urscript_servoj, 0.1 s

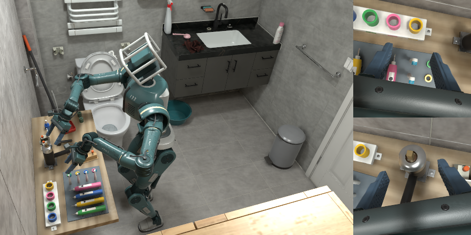R joints 83 10 -78 88 -129 75 52, 567 74 172, 58 27 -77, 43 -90 1, 78. L joints 94 69 -91 119 64 -69 -127, 510 292 168, 60 -1 -80, -4 -100 -2, 60. Torso joints 410. Base. Camera 467 1479 1492, -30 -70 -65, -94 33 9
servoj([1.4488, 0.1773, -1.3668, 1.5311, -2.2442, 1.3074, 0.9102]) # right
rq_move(74) # right
servoj([1.6375, 1.2084, -1.5816, 2.0847, 1.1099, -1.1995, -2.2230]) # left
rq_move(115) # left
set_torso([0.410])
set_base([0.000, 0.000, 0.0000])

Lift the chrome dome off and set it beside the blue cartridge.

servoj([1.4451, 0.1767, -1.3692, 1.5279, -2.2495, 1.3026, 0.9114]) # right
servoj([1.6377, 1.2087, -1.5809, 2.0845, 1.1099, -1.1985, -2.2223]) # left
